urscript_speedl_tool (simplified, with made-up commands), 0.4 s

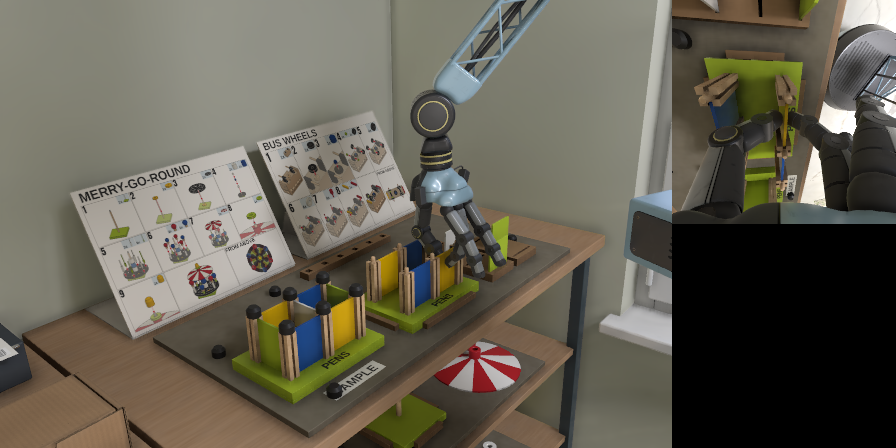R 185 522 1162, 8 99 -8, 72 -12 -69, 1, tips 0 -13 175, 30 102 174, 0 11 178, -30 95 176. Camera 627, -2 36 93, 100 5 0

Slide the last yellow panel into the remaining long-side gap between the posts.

speedl(in_tool([0.001, 0.003, -0.009, 0.00, 0.00, 0.00]), a=5)
rq_move(240)
set_thumb([0.000, -0.013, 0.001])
set_index([0.000, 0.012, -0.008])
set_middle([0.000, 0.015, 0.002])
set_ring([0.000, 0.017, -0.009])
